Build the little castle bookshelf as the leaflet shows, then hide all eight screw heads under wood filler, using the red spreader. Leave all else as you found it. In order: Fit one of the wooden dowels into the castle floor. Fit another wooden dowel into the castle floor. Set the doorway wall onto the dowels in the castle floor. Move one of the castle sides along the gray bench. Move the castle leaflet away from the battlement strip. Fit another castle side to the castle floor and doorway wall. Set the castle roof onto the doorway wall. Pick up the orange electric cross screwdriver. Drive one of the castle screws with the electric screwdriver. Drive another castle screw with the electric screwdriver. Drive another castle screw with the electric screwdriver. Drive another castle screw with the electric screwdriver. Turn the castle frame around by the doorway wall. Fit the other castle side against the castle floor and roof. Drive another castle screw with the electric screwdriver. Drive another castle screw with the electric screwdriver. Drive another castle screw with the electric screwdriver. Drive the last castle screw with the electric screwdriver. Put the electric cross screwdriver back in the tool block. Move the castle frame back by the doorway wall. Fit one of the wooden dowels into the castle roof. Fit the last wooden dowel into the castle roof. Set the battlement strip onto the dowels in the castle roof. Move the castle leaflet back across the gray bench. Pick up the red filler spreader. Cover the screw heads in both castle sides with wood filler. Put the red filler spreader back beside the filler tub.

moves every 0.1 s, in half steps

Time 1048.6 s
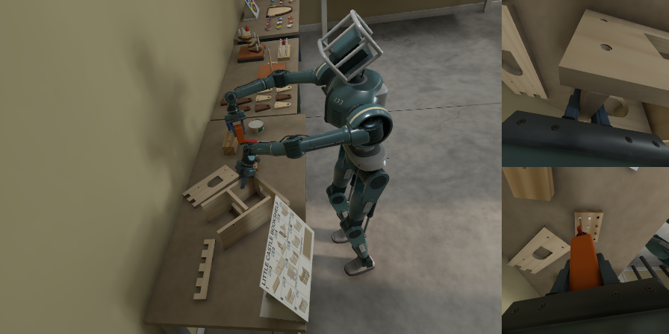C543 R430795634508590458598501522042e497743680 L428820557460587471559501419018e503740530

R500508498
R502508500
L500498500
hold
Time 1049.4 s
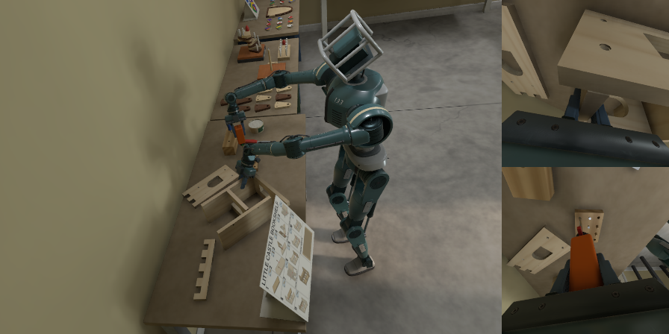C543 R430795634508590458598502522042e497744680 L428819557460587471559501419018e503740530

hold
R502496500
R500484500
R500466500
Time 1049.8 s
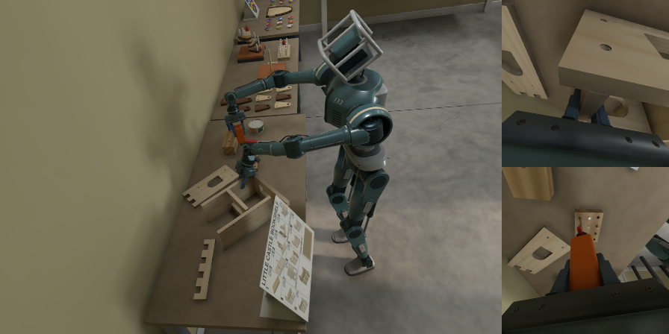C543 R430794634508591458598501522042e497744680 L428820557460587471559501419018e503740530

R500452500
R500458500
R500472502
R500486500
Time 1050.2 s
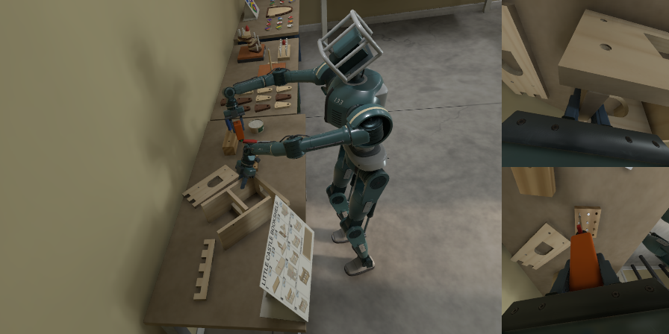C543 R430787634508590458598501522042e497741681 L428820557460587471559501419018e503740530

hold
hold
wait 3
R500484502500498502500
R498474502501496504500
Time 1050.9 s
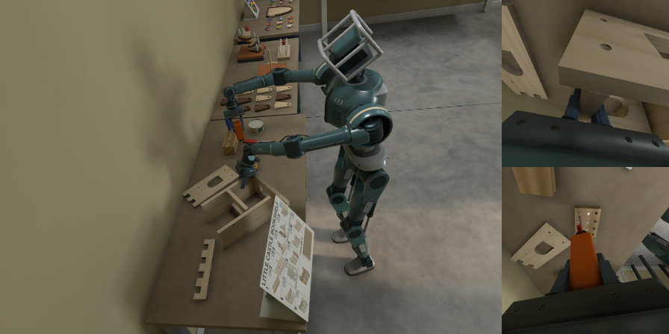C543 R430786634508591458597502523042e497740681 L428820557460587471559501419018e503740530

R488476510505486515500
R478486516511474529500e504484510
R480498516515468538500e510486521
R493508507515464540500
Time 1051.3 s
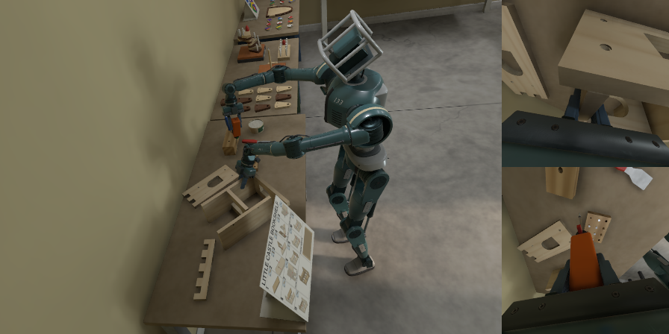C543 R427783637497594465591517539042e498738683 L428820557460587471559501419018e503740530

R511516502515464538500
R526522500515464538500
R540528497515466540500
R552530495515466540500
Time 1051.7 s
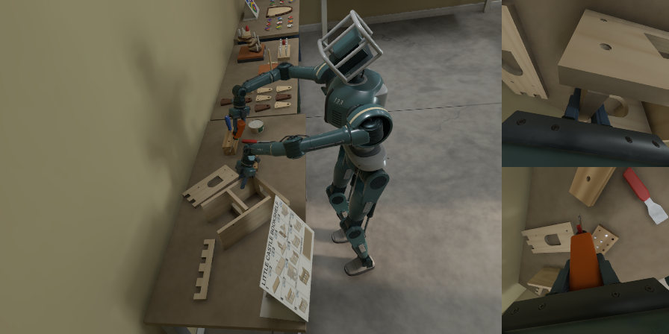C543 R432788637477594473569535563042e506739693 L428819557460587471559501419018e503740530

R564534493515464538500
R574538492515464538500
R582540490515464538500
R587542489515464538500
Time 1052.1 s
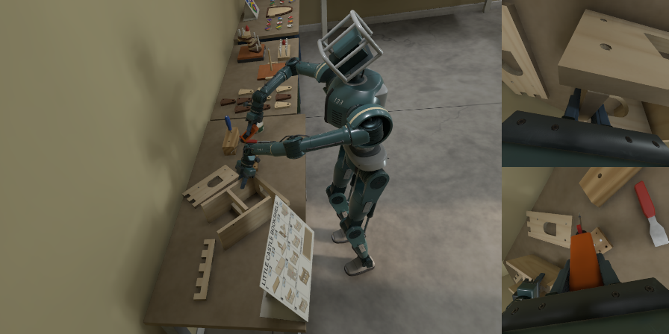C543 R447796635457587475538542582042e520740704 L428820557460587471559501419018e503740530

R586542483515464538500
R588542479515464538500
R586540471515462540500
R581538466515462540500
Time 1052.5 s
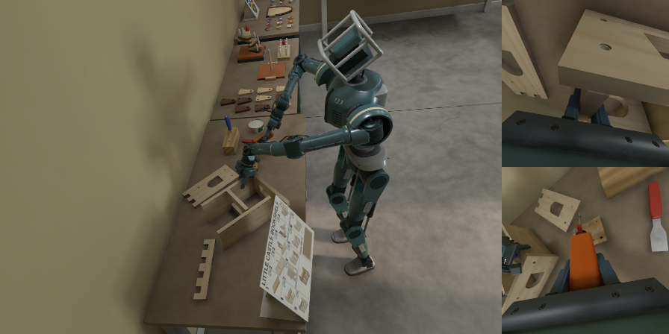C543 R466806631441575471503538592042e531741710 L428820557460587471559501419018e503740530

R574534457515464540500
R567530452515464540500
R559528441515464540500
R550524435515464540500
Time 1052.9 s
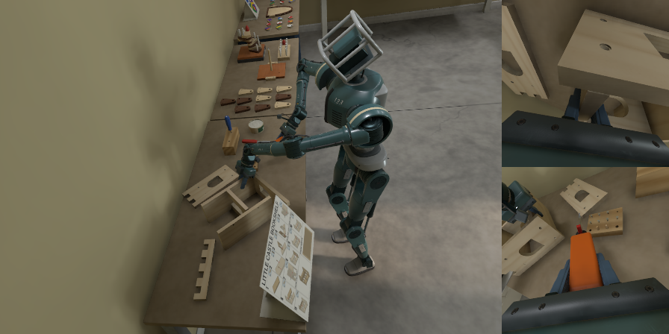C543 R481814621431561461468523592042e534749708 L428820557460587471559501419018e503740530

R540518426515464540500e487560470
R534514423515466538500
R521508435512472533500
R515504457508482521500
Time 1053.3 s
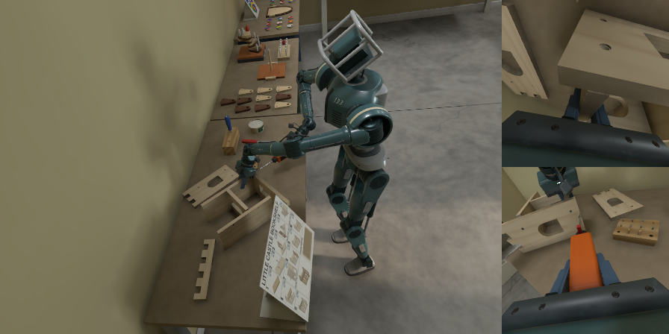C543 R488818605428546449443502582042e532762702 L428820557460587471559501419018e503740530

R507500481504492510500
R503500493501496504500
hold
hold
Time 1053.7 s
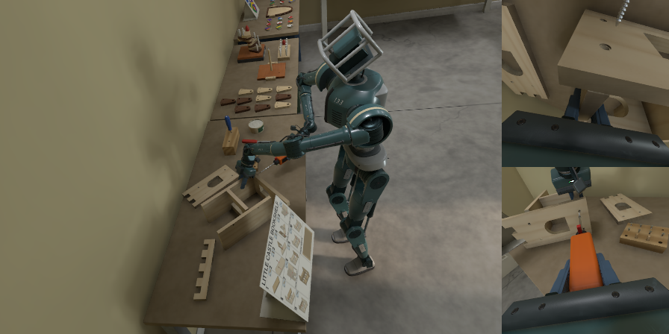C543 R489818603428544446440498580042e531764700 L428820557460587471559501419018e503740530

hold
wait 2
R495498497
R491498493
R488500492
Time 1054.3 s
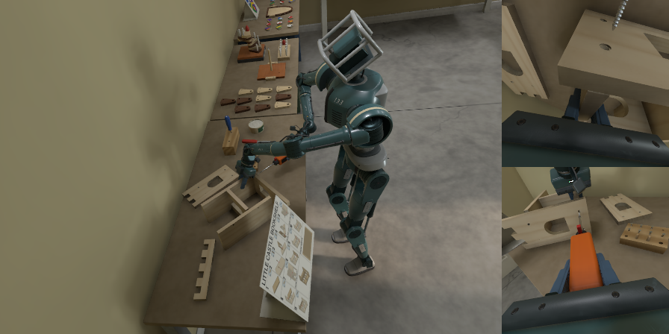C543 R488818602428544447440499580042e531764700 L428820557460587471559501419018e503740530

R491500493
hold
R500498498
hold
hold
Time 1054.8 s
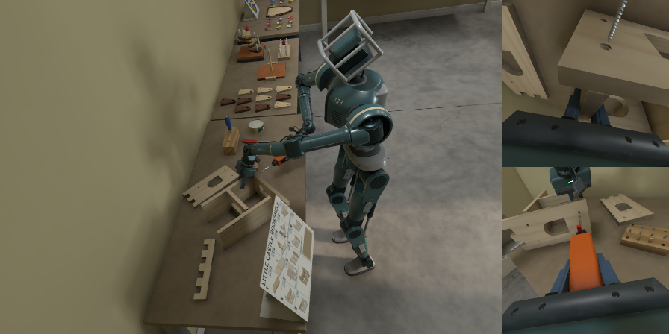C543 R487818601428544446440499580042e530765699 L428820557460587471559501419018e503740530

R498498498
R495498497
R493498495
R491496495
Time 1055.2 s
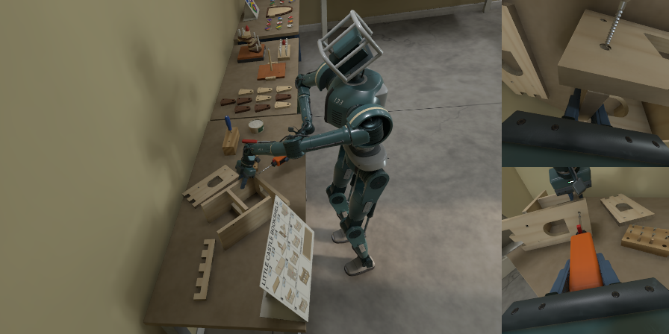C543 R485818600428544446440499580042e529765699 L428820557460587471559501419018e503740530

R493496495
R495498497
hold
hold
hold
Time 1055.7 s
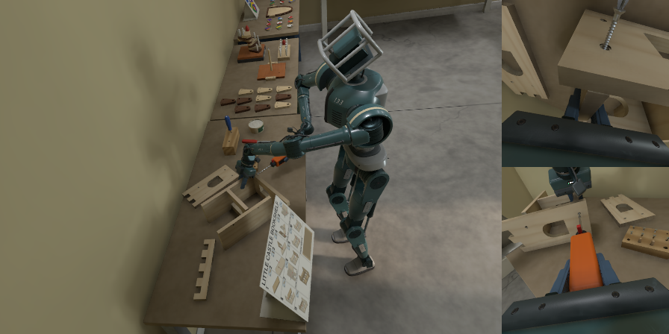C543 R484818600428544446440499580042e529765698 L428820557460587471559501419018e503740530

R497498496
R491498493
R486496490
R486496488 L502498500
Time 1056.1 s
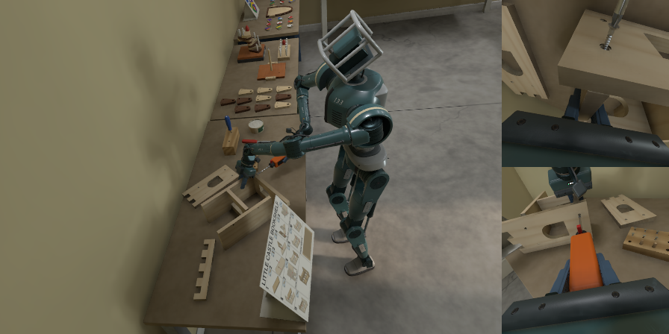C543 R482818598428544446440499580042e527766697 L428820557460587471559501419018e503740530

R486498490500502502500 L504500501
R488498492 L505500503
R491498493
L507502505
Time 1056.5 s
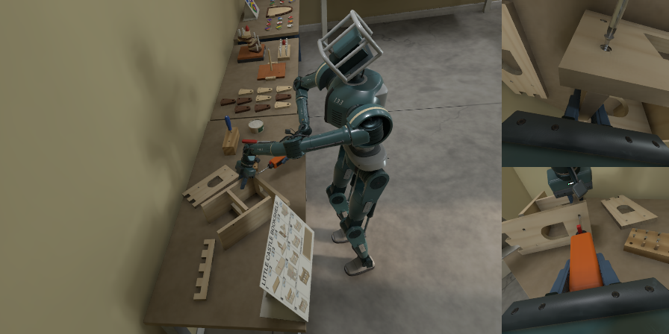C543 R481818597428544447440498580042e526767696 L428820557460587471559501419018e503740530

R491496495498500502500
hold
L508502509
hold
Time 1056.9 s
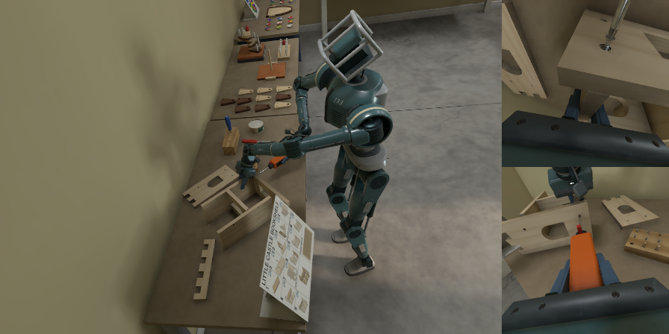C543 R481818597428544446439498580042e526767696 L428820556460587471559501419018e503740529

hold
R491496497
hold
hold
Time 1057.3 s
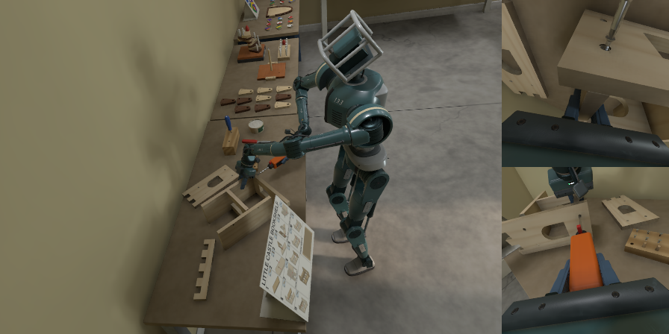C543 R481818597428544446439498579042e526767696 L428820556460587471559501419018e503740530

R491496497
hold
hold
R491496497
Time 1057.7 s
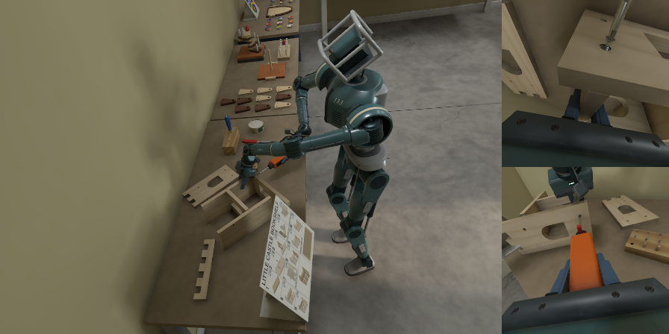C543 R481818597428544446439498579042e526767696 L428820556460587471559501419018e503740530

hold
hold
hold
R489496496
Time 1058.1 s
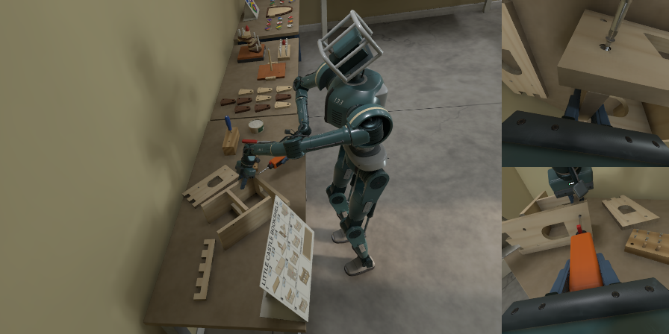C543 R481818597428544446439498579042e526767696 L428820556460587471559501420018e503740530

hold
R487496494
R487496494
R487496494
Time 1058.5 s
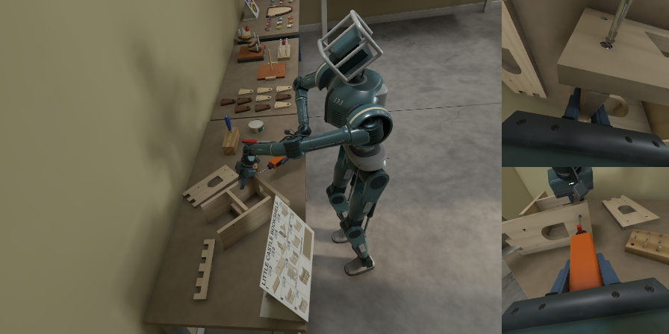C543 R480819596428544446439498579042e526767695 L427820556459587471560501420018e503740530

hold
hold
R487496496
hold
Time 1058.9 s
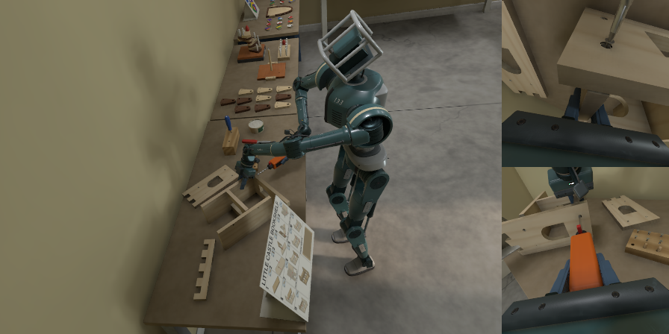C543 R480819596428544446439498579042e526767695 L427820556459587471560501420018e503740530

hold
hold
R489496496
hold
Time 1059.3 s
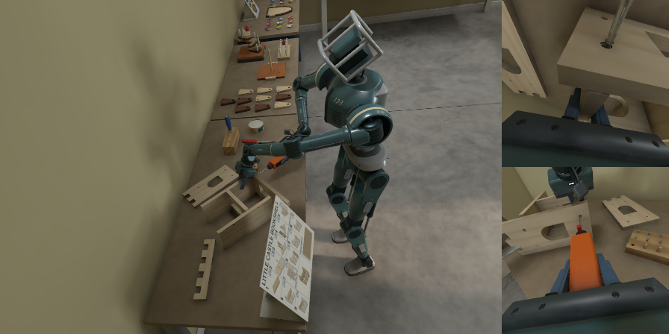C543 R480819596428544446439498579042e525767695 L427820556459587471560501420018e503740530

R487496496
hold
hold
R489496496
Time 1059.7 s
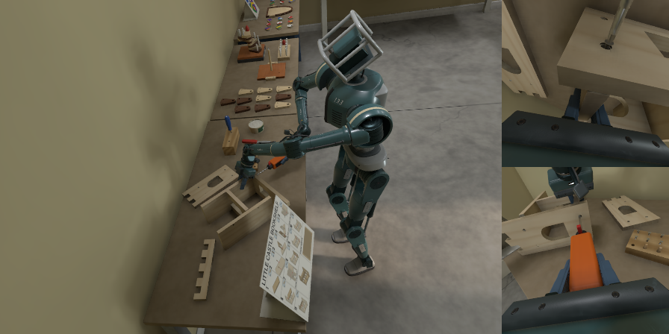C543 R480819596428544446439498579042e525767695 L427820556459587471560501420018e503740530

hold
R489496496
hold
R487496496
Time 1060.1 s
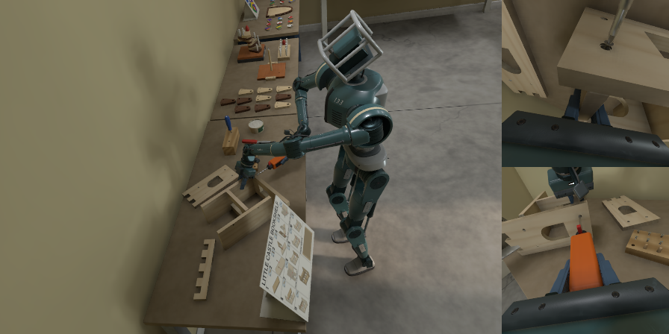C543 R480819596428544446439498579042e525767695 L427820556459587471560501420018e503740530

hold
hold
hold
hold
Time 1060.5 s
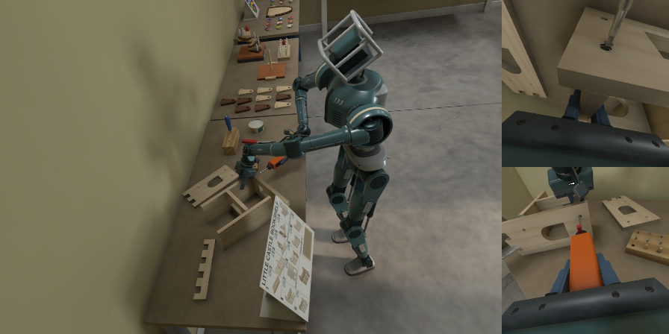C543 R480819596428544446439498579042e525767695 L427820556459586471560501420018e503740530

R487496494
hold
hold
hold
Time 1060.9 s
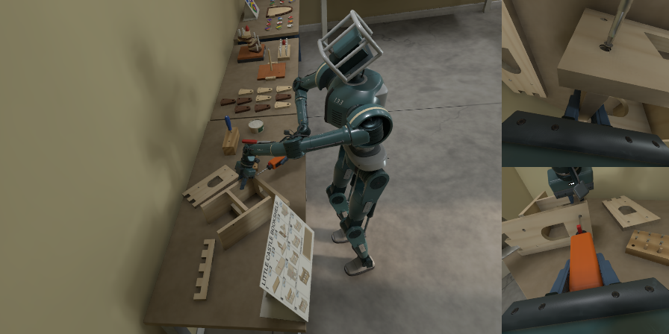C543 R479819596428544446439498579042e525767695 L427820556459586471560501420018e503740530

hold
hold
hold
hold
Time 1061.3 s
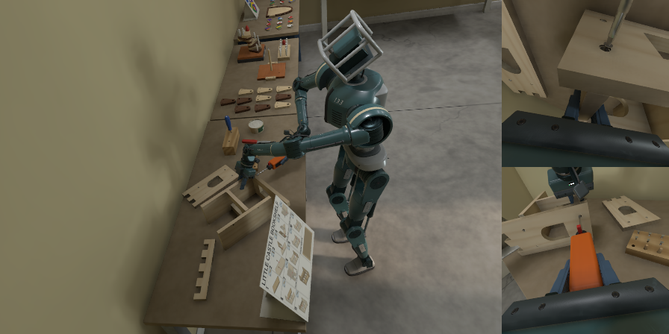C543 R479819596428544446439498579042e525767695 L427819556459586470560501420018e503740530

hold
hold
R487496494
hold
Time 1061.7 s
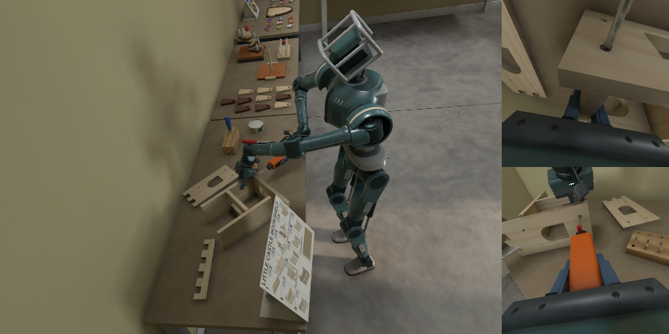C543 R479819596428544446439498579042e525767694 L427819556459586470560501420018e503740530

hold
hold
hold
L513502514
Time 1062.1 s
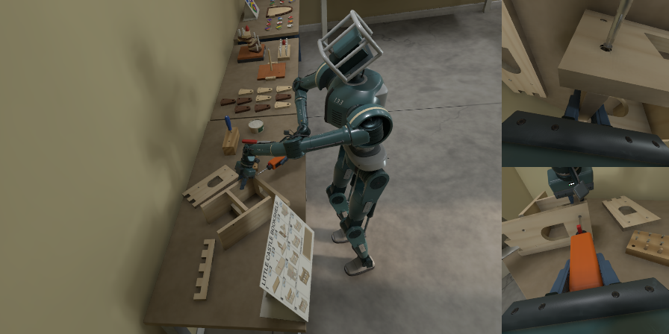C543 R479819595428544446439498579042e525767694 L427819556459586470560501420018e503740530

hold
hold
R487496494
hold
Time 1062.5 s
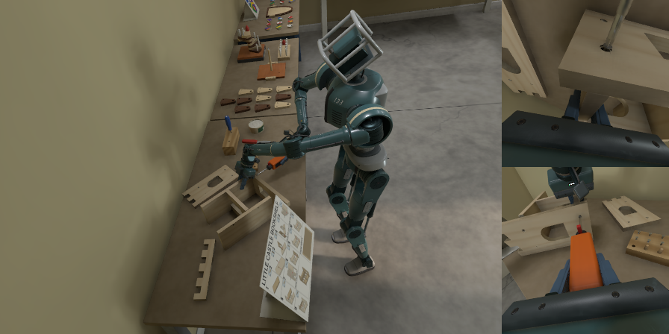C543 R479819595428544446439498579042e525767694 L427819556459586470560501420018e503740530

hold
hold
hold
hold
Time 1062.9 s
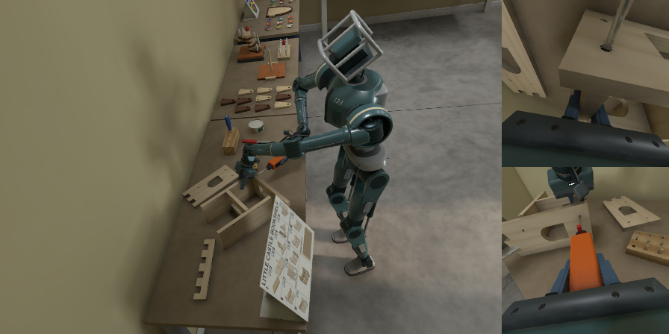C543 R479819595428544446439498579042e525768694 L427819556459586470560501420018e503740530

hold
hold
hold
R487494494
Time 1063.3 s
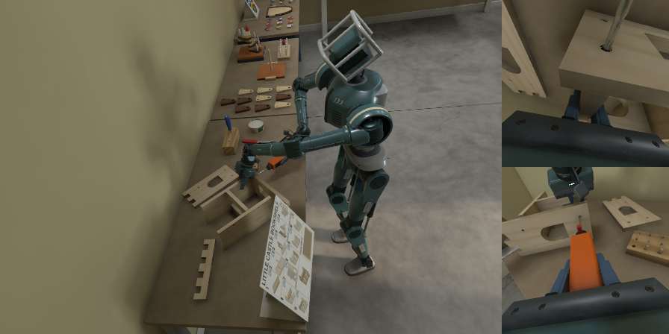C543 R479819595428544446439498579042e525768694 L427819556459586470560501420018e503740530

hold
R485496492
hold
hold
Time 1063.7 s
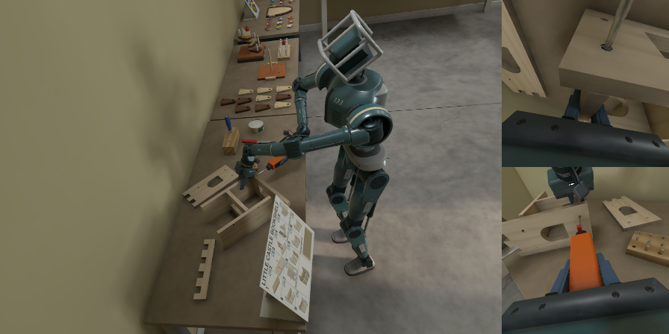C543 R479819595428544446439498579042e525768694 L427819555459586470560501420018e503740530

hold
hold
hold
hold
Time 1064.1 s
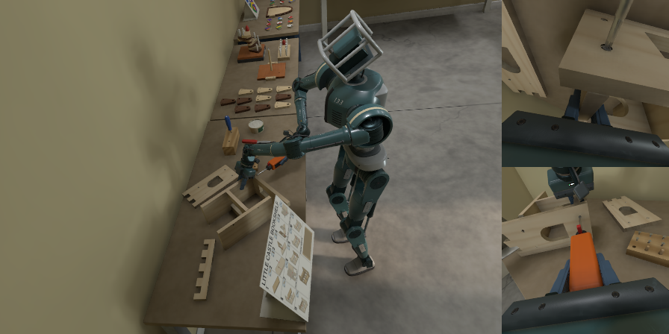C543 R478819595428544446439497579042e525768694 L427819555459586470560501420018e503740529

hold
hold
hold
hold
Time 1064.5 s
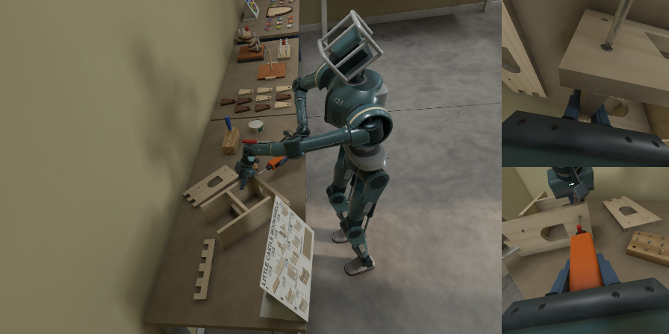C543 R478819595428544446439497579042e525768694 L427819555459586470560501420018e503740529

hold
hold
hold
hold
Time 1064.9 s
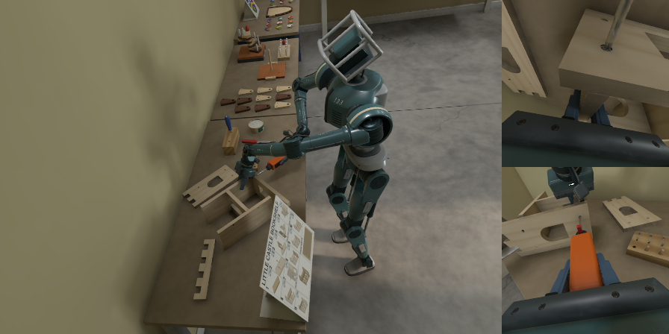C543 R478819595428544446439497579042e524768694 L427819555459586470560501420018e503740529

hold
hold
hold
R487496494
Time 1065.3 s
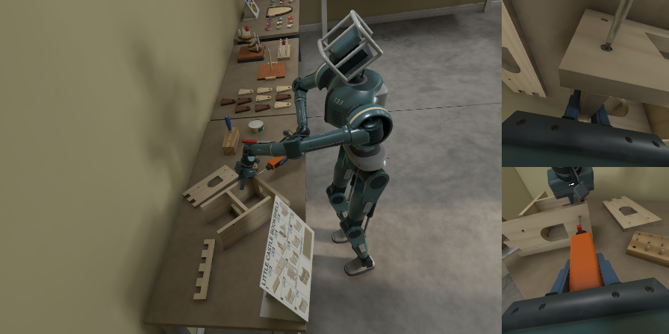C543 R478819595428544446439497579042e524768694 L427819555459586470560501420018e503740529

hold
R485496494
hold
R485494492
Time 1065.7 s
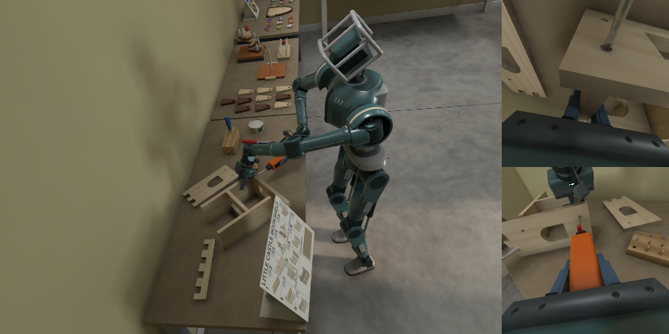C543 R478819595428544446439497579042e524768694 L427819555459586470560501420018e503740529

hold
hold
R485496494
hold
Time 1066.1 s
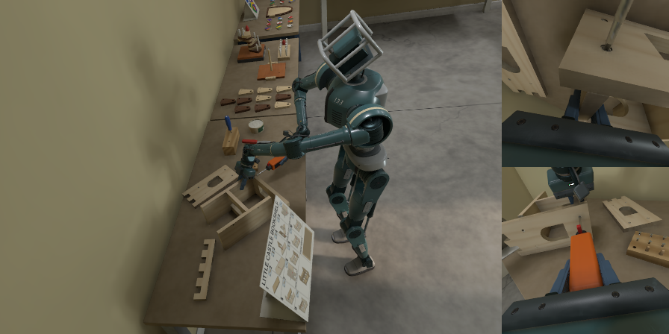C543 R478819595428544446439497579042e524768694 L427819555459586470560501420018e503740529

hold
hold
hold
hold
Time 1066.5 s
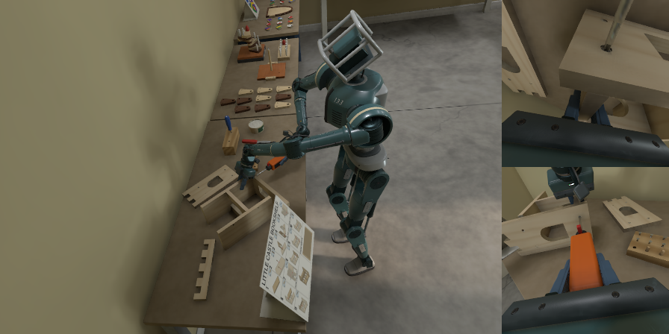C543 R478819595428544446439497579042e524768694 L427819555459586470560501420018e503740529

hold
R485496494
hold
hold
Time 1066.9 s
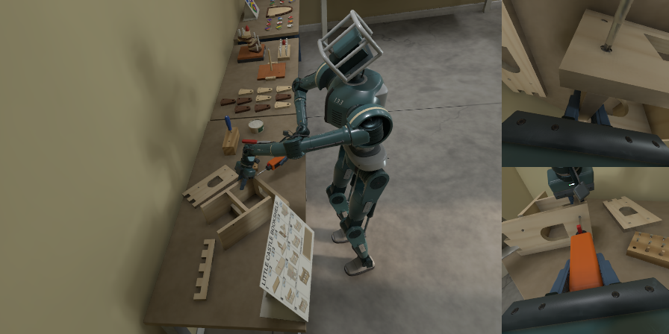C543 R478819595428544446439497579042e524768694 L427819555459586470560501420018e503740530

R485496492
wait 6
R483496493
hold
hold
hold
hold
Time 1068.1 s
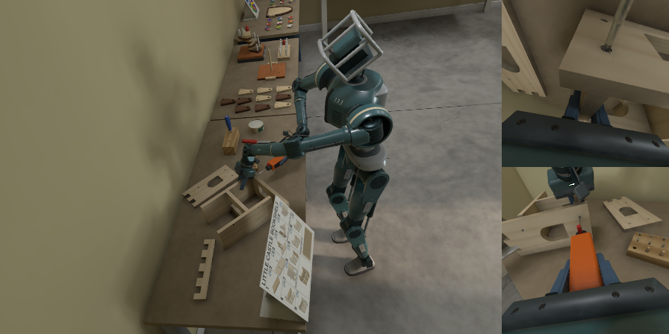C543 R478819594428544446439497579042e524768693 L427819555459586470560501420018e503740530

hold
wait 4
R485494494 L513502518
R489494496
R494496501 L511500516
